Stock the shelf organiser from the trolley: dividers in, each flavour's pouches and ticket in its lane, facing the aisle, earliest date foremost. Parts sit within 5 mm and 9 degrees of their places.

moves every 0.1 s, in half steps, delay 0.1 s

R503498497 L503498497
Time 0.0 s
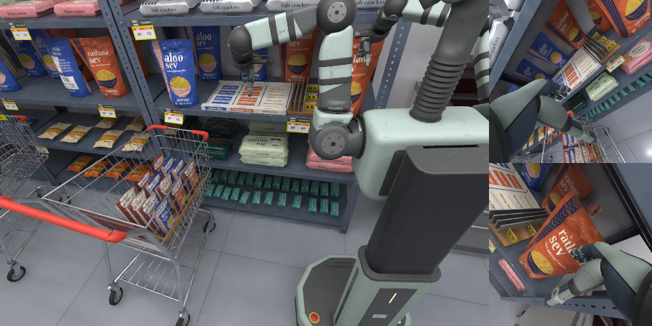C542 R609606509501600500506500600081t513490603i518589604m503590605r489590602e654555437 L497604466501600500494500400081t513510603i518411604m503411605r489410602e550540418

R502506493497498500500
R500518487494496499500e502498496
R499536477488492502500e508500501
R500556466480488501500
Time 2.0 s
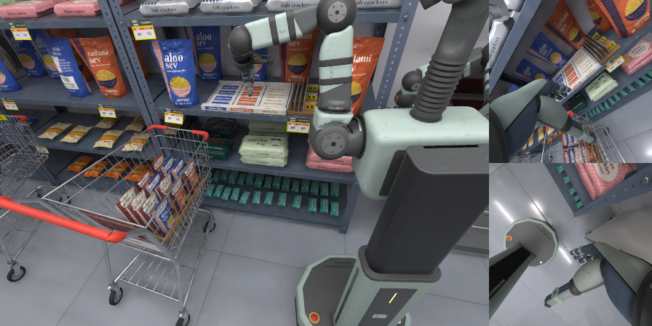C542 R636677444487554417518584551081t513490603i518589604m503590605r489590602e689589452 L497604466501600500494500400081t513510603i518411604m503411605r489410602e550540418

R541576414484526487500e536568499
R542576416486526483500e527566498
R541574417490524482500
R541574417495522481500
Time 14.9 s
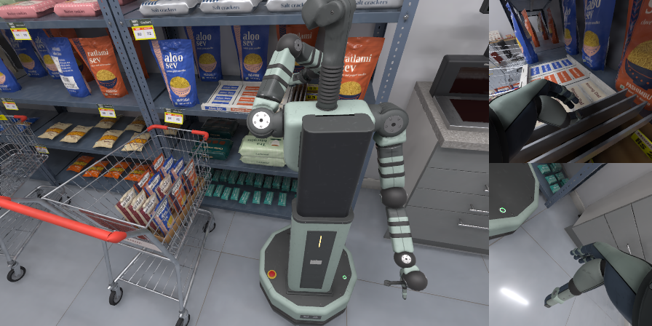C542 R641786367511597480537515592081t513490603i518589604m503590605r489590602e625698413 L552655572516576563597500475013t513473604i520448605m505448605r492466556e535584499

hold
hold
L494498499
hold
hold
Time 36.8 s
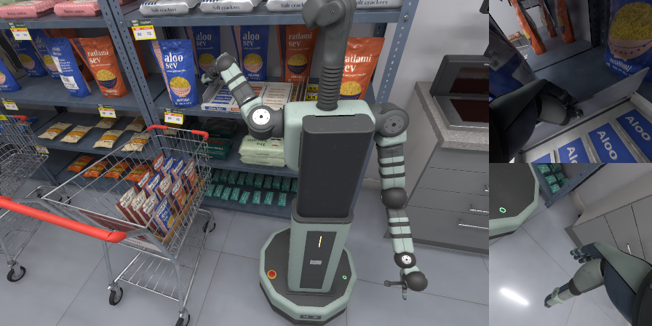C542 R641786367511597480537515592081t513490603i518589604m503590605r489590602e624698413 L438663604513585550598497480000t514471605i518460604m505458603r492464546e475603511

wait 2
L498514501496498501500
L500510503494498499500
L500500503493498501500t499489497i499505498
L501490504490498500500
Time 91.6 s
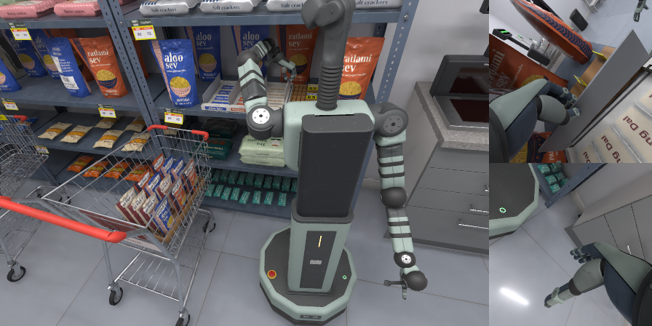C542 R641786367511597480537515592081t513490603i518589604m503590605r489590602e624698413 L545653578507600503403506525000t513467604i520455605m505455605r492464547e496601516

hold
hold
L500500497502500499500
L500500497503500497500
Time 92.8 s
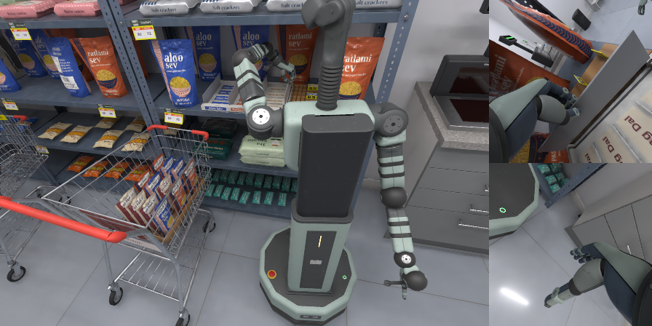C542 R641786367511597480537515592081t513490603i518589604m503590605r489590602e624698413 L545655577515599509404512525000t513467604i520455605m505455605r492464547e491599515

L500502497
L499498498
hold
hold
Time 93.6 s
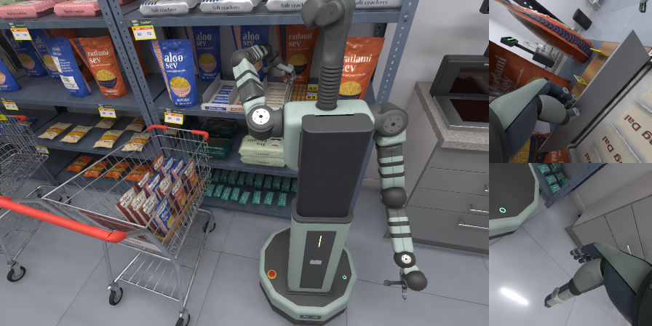C542 R641786367511597480537515592081t513490603i518589604m503590605r489590602e624698413 L545656577515598510404512525000t513467604i520455605m505455605r492464547e490599515

L499504496
L499504496
L498504494
L498504494
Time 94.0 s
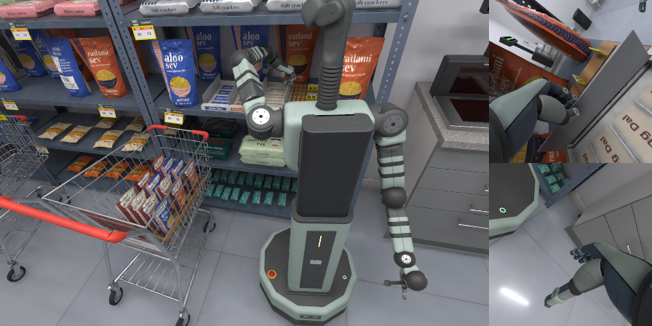C542 R641786367511597480537515592081t513490603i518589604m503590605r489590602e624698413 L545657577515598510404512525000t513467604i520455605m505455605r492464547e490599514

L499500496
hold
hold
L499500496502500499500
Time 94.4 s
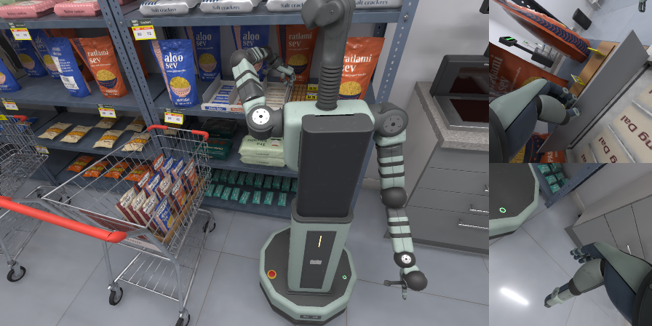C542 R641786367511597480537515592081t513490603i518589604m503590605r489590602e624698413 L544658576515598510404512525000t513467604i520455605m505455605r492464547e490599514

L498502494
L497504497
L499506498
L500512500498500501500
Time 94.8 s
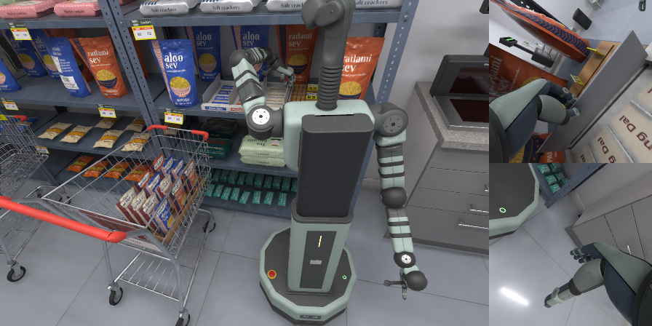C542 R641786367511597480537515592081t513490603i518589604m503590605r489590602e624698413 L544659576516598511404512525000t512467604i520455605m505455605r492464547e489599514

L501518502497500503500
L501520502496500501500
L500516500
L499508498
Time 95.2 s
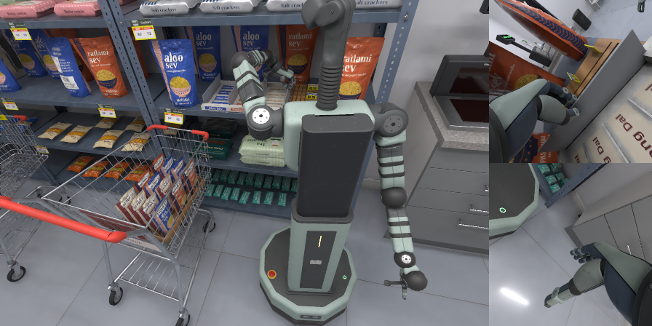C542 R641786367511597480537515592081t513490603i518589604m503590605r489590602e624698413 L544663576515599508404512525000t512467604i520455605m505455605r492464547e490602516

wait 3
Lt501495499i499503499m500502499
Lt499500500i500501500m500501500
Lt500501500i500499500m500499500
hold
Lt500501500i500499500m500499500
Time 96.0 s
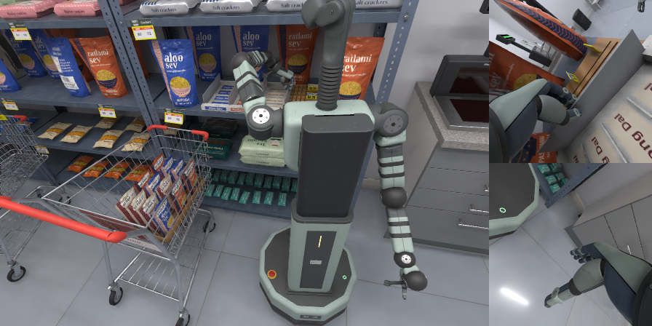C542 R641786367511597480537515592081t513490603i518589604m503590605r489590602e625698413 L544663576515599509404512525003t512469604i520454605m505454605r492464547e490602516

L500500497i500498500m500498500
Lt500504500i500495500m500496500
Li500496500
Li500496500m500496500r500501503
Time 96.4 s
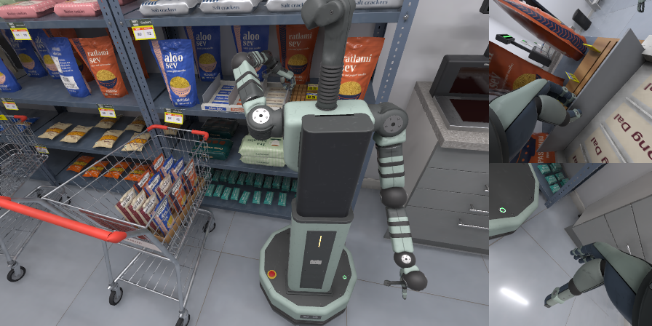C542 R641786367511597480537515592081t513490603i518589604m503590605r489590602e624698413 L544664576515599508404512525009t512472604i520450605m505451605r492464547e490602516

Lr500501504
L499494498r500501505
L499486498i500499500r500501505
L500474500r500501504
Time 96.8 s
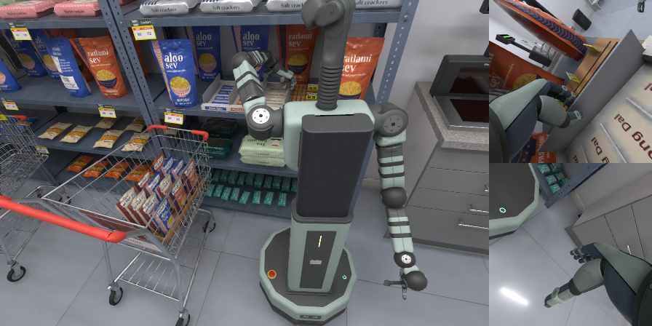C542 R641786367511597480537515592081t513490603i518589604m503590605r489590602e624698413 L544662576515599509404512525012t512473604i520448605m505448605r492466552e490602516

L500460500498500501500m501499500
L503452500497500505500
L505448503492500509500r500500501
L507454505490500510500
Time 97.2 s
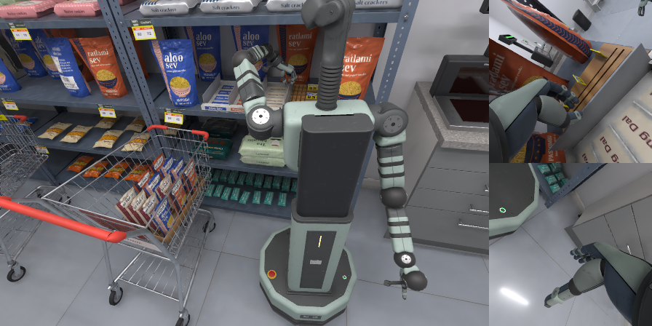C542 R641786367511597480537515592081t513490603i518589604m503590605r489590602e624698413 L545653577511599506404510525013t512473604i520448605m506447605r492466555e493600515

L504468505492500509500
L503482503495500507500
hold
hold
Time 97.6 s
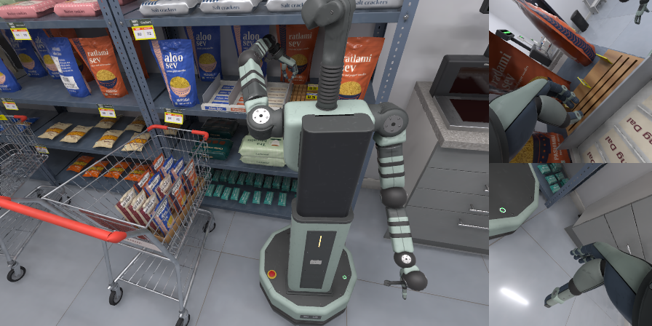C542 R641786367511597480537515592081t513490603i518589604m503590605r489590602e624698413 L545649578506600501403506524013t512473604i520448605m506447605r492466555e498601517

hold
L504498499500498497500
L513500500498494494500
L525502502494488492500
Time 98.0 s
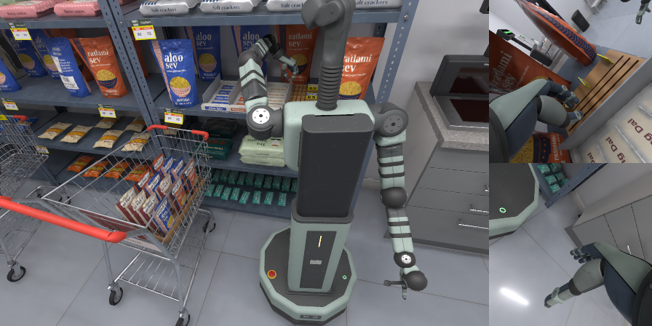C542 R641786367511597480537515592081t513490603i518589604m503590605r489590602e624698413 L546649578508600501403507523013t512473604i520448605m506447605r492466555e497601517

L535502505492482491500
L548504507490476488500
L555504507489472483500
L559504508489470483500
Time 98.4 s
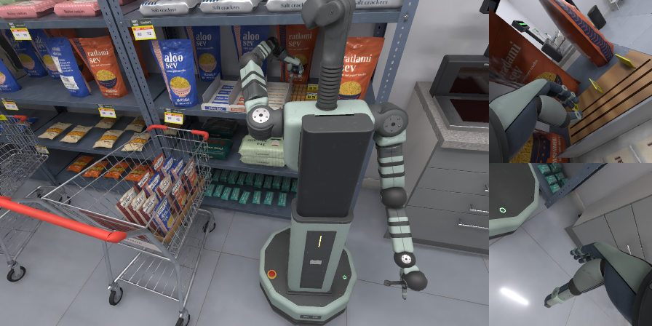C542 R641786367511597480537515592081t513490603i518589604m503590605r489590602e624698413 L557650580518598496402518505013t512473604i520448605m506447605r492466555e499604518

L559504508489468483500
L559504508488470482500
L559504508488470482500
L560506507486470483500
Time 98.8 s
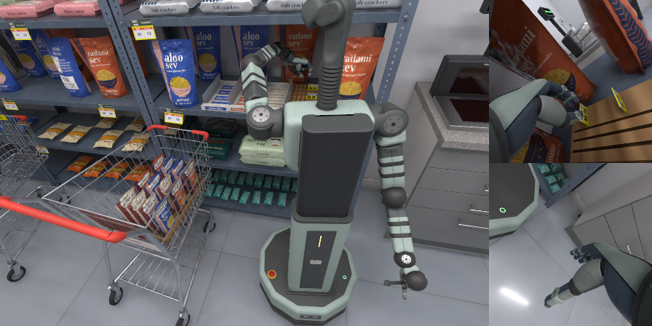C542 R641786367511597480537515592081t513490603i518589604m503590605r489590602e624698413 L570651583531595492406529481013t512473604i520448605m506447605r492466555e500607519

L560506507487470485500
L556506505489470483500
L547504500489468486500
L532504489488468492500e485496497
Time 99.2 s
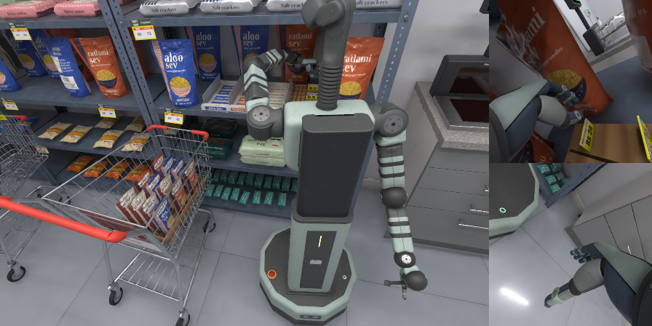C542 R641786367511597480537515592081t513490603i518589604m503590605r489590602e624698413 L583652584543590492417536457013t512473604i520448605m506447605r492466555e502609520

L518502478489468496500
L498500463490468503500
L483500452489468509500
L474500444489468512500
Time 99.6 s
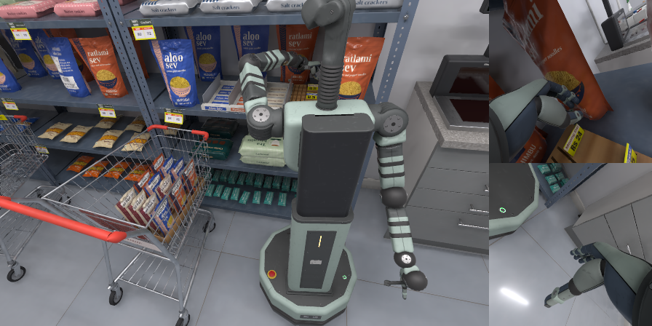C542 R641786367511597480537515592081t513490603i518589604m503590605r489590602e624698413 L584653577544590495430531436013t512473604i520448605m506447605r492466555e495603517

L470502442489468512500
L470502442487468513500
L470502442487468513500
L472502440487468513500
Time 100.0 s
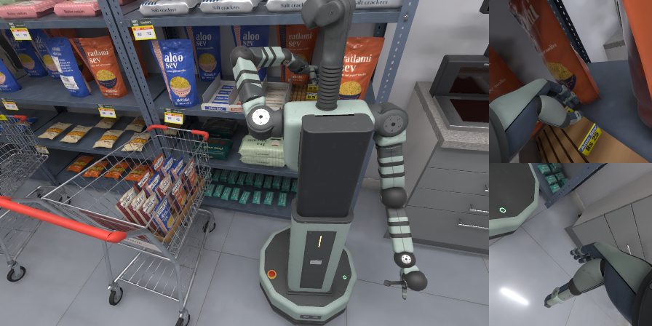C542 R641786367511597480537515592081t513490603i518589604m503590605r489590602e624698413 L577653565537593496446518418013t512473604i520448605m506447605r492466555e489593511

L472502440487468513500e498464476
L472502440487468513500
L470504442487470513500
L473510442489476512500
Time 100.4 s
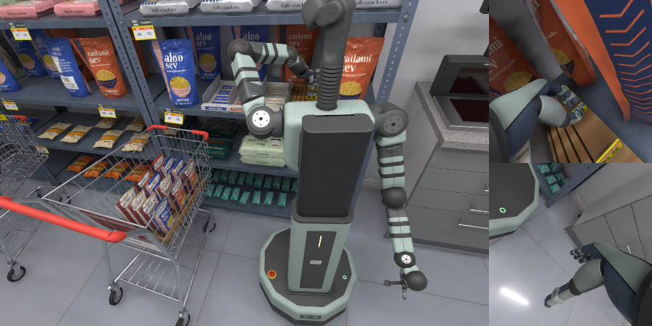C542 R641786367511597480537515592081t513490603i518589604m503590605r489590602e624698413 L571654552529595495465506406013t512473604i520448605m506447605r492466555e490585505

L477514447492480509500
L481518456495486507500
L485518463
L491516474498498501500
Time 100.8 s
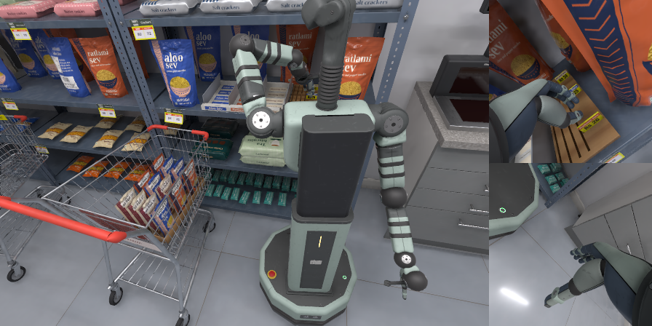C542 R641786367511597480537515592081t513490603i518589604m503590605r489590602e625698413 L567658542525597494475501403013t512473604i520448605m506447605r492466555e491581503

L494510484
L498504491
hold
hold
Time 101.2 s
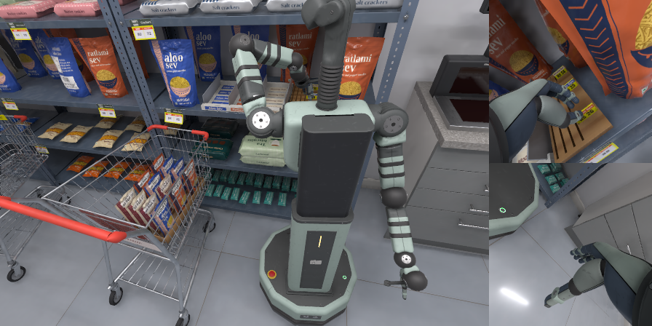C542 R641786367511597480537515592081t513490603i518589604m503590605r489590602e625698413 L567659540525597494475500403013t512473604i520448605m506447605r492466555e491581502

L500504500
L500508500498500501500
L500516500
L501520502498500501500
L500522500
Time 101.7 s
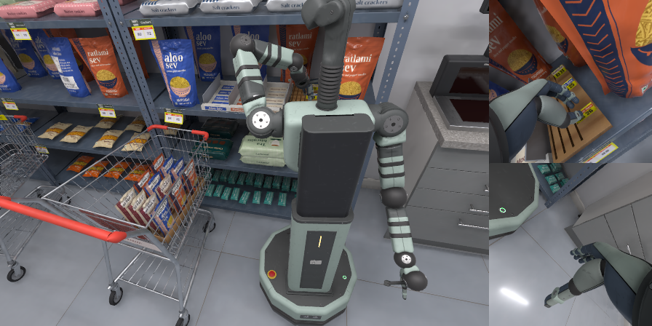C542 R641786367511597480537515592081t513490603i518589604m503590605r489590602e624698413 L567662540524597493475499403013t512473604i520448605m506447605r492466555e492582504

L500520500
L499520498
L499518498
L497514497
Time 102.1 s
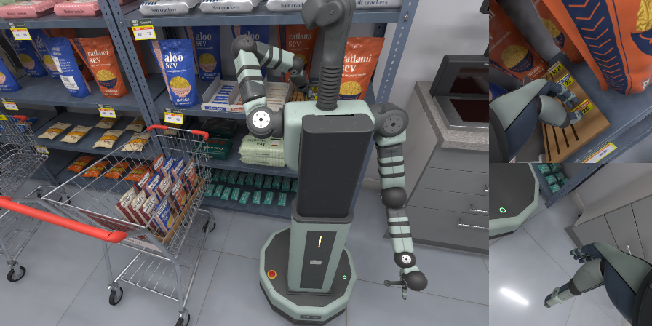C542 R641786367511597480537515592081t513490603i518589604m503590605r489590602e624698413 L567666541524597493475499403013t512473604i520448605m506447605r492466555e493584506

L499508498
hold
L499500498
Li500502500m500502500
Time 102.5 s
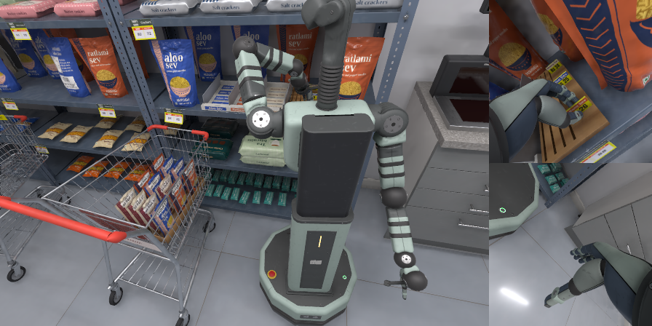C542 R641786367511597480537515592081t513490603i518589604m503590605r489590602e624698413 L567668540524597493475499403013t512473604i520448605m506447605r492466555e494585506

Lt500497500i500505500m500505500
hold
Lt500497501i500505500m500505500
Lt500497501i500506500m500505500
Lt500496500m500505500
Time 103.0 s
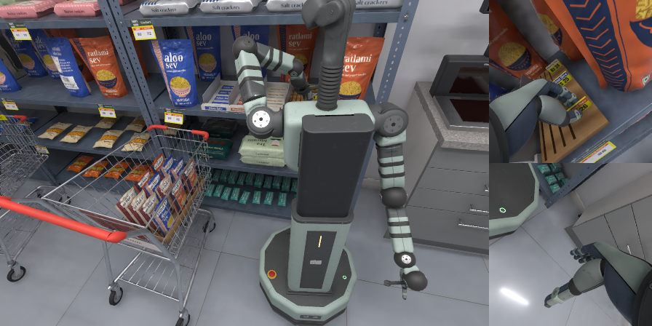C542 R641786367511597480537515592081t513490603i518589604m503590605r489590602e624698413 L567668540524597493475499403005t512470605i520453606m506453605r492466555e494585506

Lt500494500i499504500m500505500
Lt500497499m500501499
Lt501493497i499504498m499502498r500500499
Lt501489496i498506498m499504497r500500498
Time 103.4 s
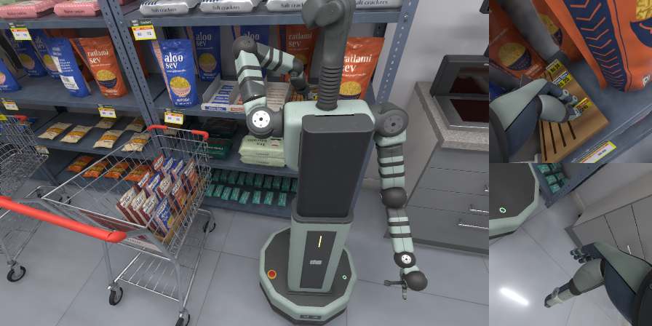C542 R641786367511597480537515592081t513490603i518589604m503590605r489590602e624698413 L567668540524597493475499403000t512469605i520456606m506455606r492466555e494585506

Lt502487495i498506497m499506497r500500497
hold
L499492498r500500498
L499484498r500500498
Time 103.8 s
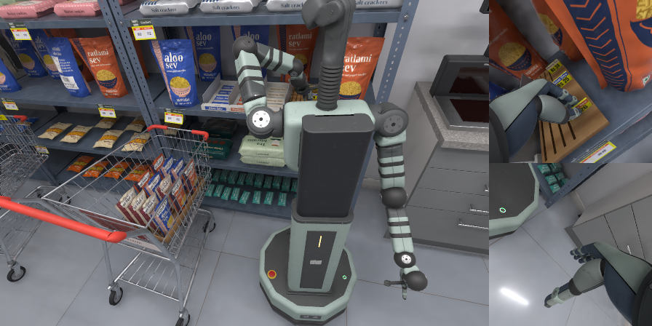C542 R641786367511597480537515592081t513490603i518589604m503590605r489590602e624698413 L567668540524597493475499403000t512467604i520456606m505456605r492466553e494584506

L499466498e490490490
L496450498t501489496r500500498
L482438500
L462434501r500500498
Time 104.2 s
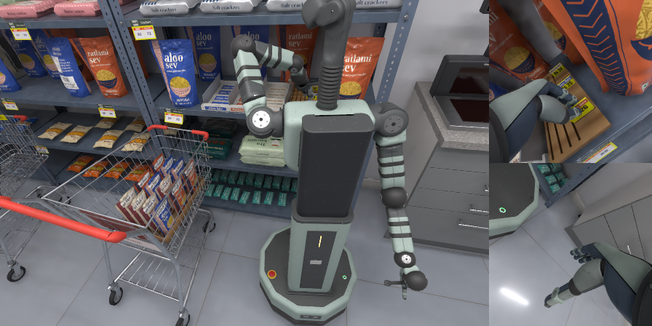C542 R641786367511597480537515592081t513490603i518589604m503590605r489590602e624698413 L567660540524597493475499403000t512467604i520456605m505456605r492466550e490581502

L433442501502500499500
L409454503504500499500
L396462503506500498500r500499498
L392466504506500498500
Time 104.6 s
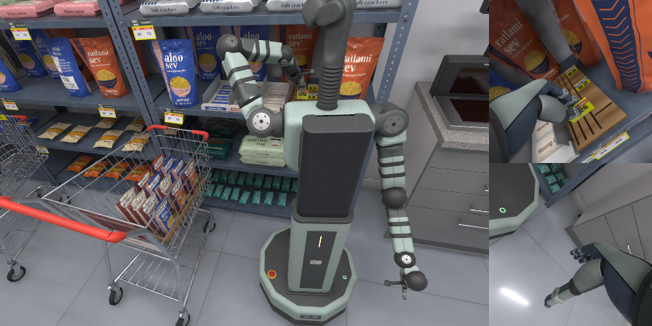C542 R641786367511597480537515592081t513490603i518589604m503590605r489590602e624698413 L551649541525597495475501403000t512467604i520456605m505456605r492466549e471580492

L393468503504500499500e400538445
L393470506506500501500e409548446
L394480510r499499500
L395494514503500500500
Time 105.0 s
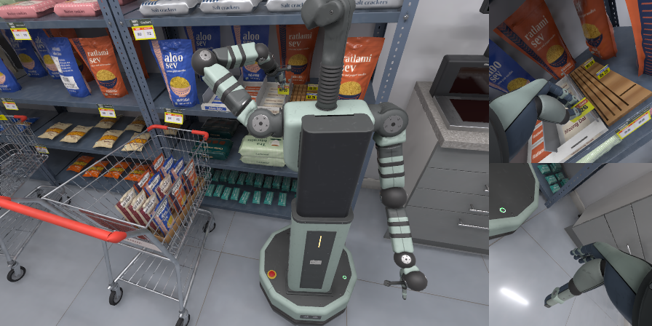C542 R641786367511597480537515592081t513490603i518589604m503590605r489590602e624698413 L528642542526596499475506403000t512467604i520456605m505456605r492465547e452590480

L396508521
L398520527
L398526530
L398528530
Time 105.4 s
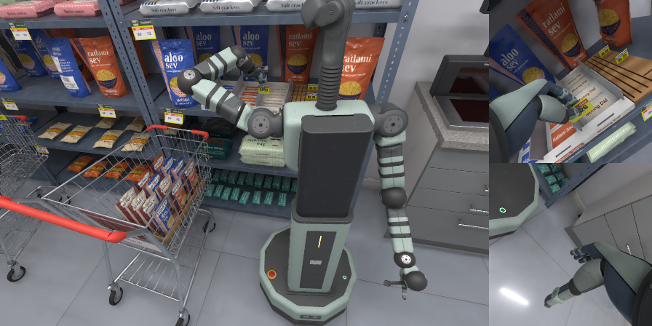C542 R641786367511597480537515592081t513490603i518589604m503590605r489590602e624698413 L509644546527596499475506403000t512467604i520456605m505456605r491464547e443600474

L402530529
L412534526500500500500
L437540518499500498500
L462544511499500496500
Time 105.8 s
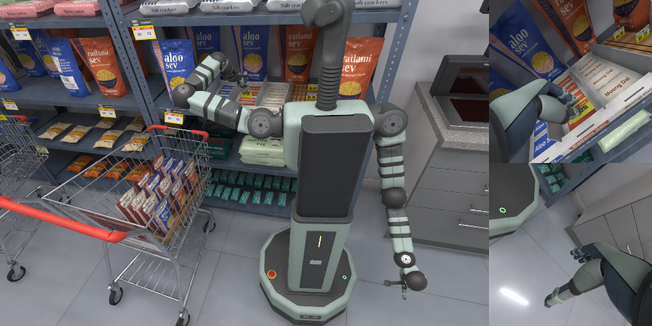C542 R641786367511597480537515592081t513490603i518589604m503590605r489590602e624698413 L486653552527596499475506403000t512467604i520456605m505456605r491464547e436612469

L484536506
L496526501499500498500
L503512500
Lt500490497r500499499
